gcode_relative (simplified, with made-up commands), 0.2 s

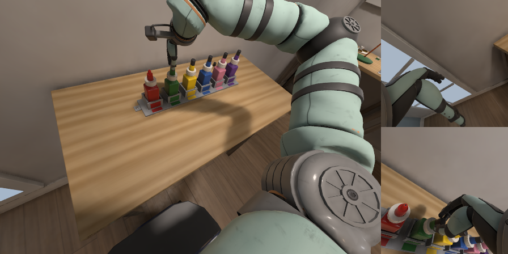R 566 -250 153, 0 0 -100, 94 -34 0, 17, tips 12 22 105, 18 51 105, 4 52 105. L 441 388 284, 0 0 -100, -95 -30 0, 81, tips 13 10 103, 18 -89 104, 3 -90 105. Base. Camera 216 -46 406, 38 -41 -83, -53 -83 17

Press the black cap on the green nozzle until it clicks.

T1 G91 G1 X0.0 Y0.0 Z0.0 A0.0 B0.0 C0.0 S19.4
T1 M100 (thumb) 0.4 1.1 0.0
T1 M100 (index) 0.0 3.5 -0.1
T1 M100 (middle) 0.0 3.2 0.0
